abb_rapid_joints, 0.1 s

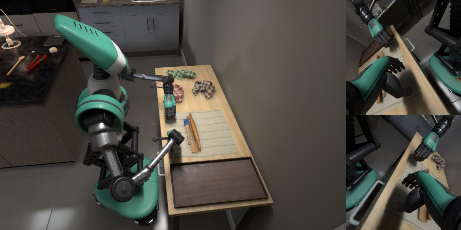R joints 23 57 -37 123 82 -69 -45, 331 -127 907, -1 0 -100, 1 100 0, 60, tips 15 9 124, 21 84 126, 4 84 125, -13 85 122, -27 87 109. L joints 12 46 -23 123 77 -81 -50, 330 130 907, -1 -1 -100, 1 100 -1, 60, tips 15 -10 124, 21 -84 125, 4 -84 125, -13 -85 122, -28 -86 109. Torso joints 318. Base. Camera 268 -848 1863, 7 71 -70, 99 -10 0
T_ROB_R: MoveAbsJ [22.6,56.7,-36.9,123.0,82.4,-69.3,-45.5], vmax, fine, tool0;
T_ROB_R: g_MoveTo 60.2;
T_ROB_R: Set_thumb [15.1,9.0,124.5];
T_ROB_R: Set_index [20.8,84.3,125.7];
T_ROB_R: Set_middle [4.2,84.1,125.3];
T_ROB_R: Set_ring [-12.5,84.6,121.7];
T_ROB_R: Set_little [-27.4,86.7,109.1];
T_ROB_L: MoveAbsJ [11.9,46.2,-22.7,122.7,76.8,-80.6,-49.5], vmax, fine, tool0;
T_ROB_L: g_MoveTo 59.7;
T_ROB_L: Set_thumb [15.3,-9.6,124.0];
T_ROB_L: Set_index [21.1,-84.2,125.2];
T_ROB_L: Set_middle [4.1,-84.3,125.2];
T_ROB_L: Set_ring [-12.5,-85.0,121.6];
T_ROB_L: Set_little [-27.6,-86.5,109.2];
Set_torso [318.3];
Set_base [0.0,0.0,0.0];

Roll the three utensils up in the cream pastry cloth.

T_ROB_R: MoveAbsJ [22.3,56.8,-37.0,122.7,82.3,-69.1,-45.8], vmax, fine, tool0;
T_ROB_R: g_MoveTo 59.8;
T_ROB_R: Set_thumb [15.2,9.0,124.5];
T_ROB_R: Set_index [20.7,83.8,125.7];
T_ROB_R: Set_middle [4.2,84.3,125.3];
T_ROB_R: Set_ring [-12.5,84.8,121.7];
T_ROB_R: Set_little [-27.3,87.0,109.0];
T_ROB_L: MoveAbsJ [11.9,46.1,-22.8,122.3,76.6,-80.4,-49.8], vmax, fine, tool0;
T_ROB_L: g_MoveTo 59.9;
T_ROB_L: Set_thumb [15.4,-9.2,124.0];
T_ROB_L: Set_index [21.1,-84.4,125.2];
T_ROB_L: Set_middle [4.0,-84.1,125.1];
T_ROB_L: Set_ring [-12.6,-84.8,121.6];
